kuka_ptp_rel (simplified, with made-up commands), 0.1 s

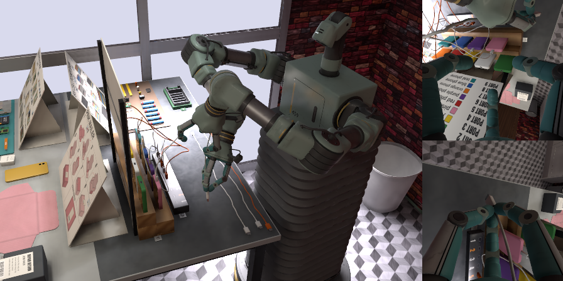R joints 112 13 -114 115 74 -62 163, 524 69 199, 54 35 -77, 79 -52 32, 0, tips 0 -6 146, 10 5 148, -6 3 148. L joints 107 25 -77 82 -105 106 133, 549 41 373, 12 -41 -90, -22 88 -43, 62, tips 0 39 141, 34 -19 141, -34 -20 141. Torso joints 371. Base. Camera 1034 944 1116, -41 -70 -59, -87 49 3

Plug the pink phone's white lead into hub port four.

R: PTP_REL {A1 0.33, A2 2.57, A3 -1.07, A4 0.59, A5 1.82, A6 1.49, A7 -5.16}
R: GRIP(0.0)
L: PTP_REL {A1 1.10, A2 0.27, A3 -0.24, A4 -0.06, A5 -0.05, A6 0.64, A7 -1.42}
L: GRIP(62.0)
